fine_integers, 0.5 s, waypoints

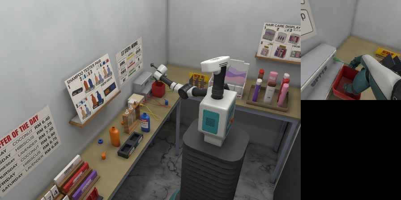R 686 -505 162, 41 3 -91, 9 -100 0, 52, tips 15 13 124, 24 80 126, 7 80 125, -10 40 66, -22 39 59. Base. Camera -293 1160 1264, 45 -69 -57, -85 -52 -4
68577,-50498,16218,-30548,-1333,-6529,5222,1467,1306,12446,2384,8017,12579,670,8038,12528,-973,4002,6609,-2164,3886,5941,0,0,0

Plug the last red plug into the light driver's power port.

68569,-50491,16222,-30550,-1329,-6531,9600,1477,-3531,10700,2086,12962,10675,402,12573,11143,-1573,12182,10938,-3130,11112,9409,2,1,-3
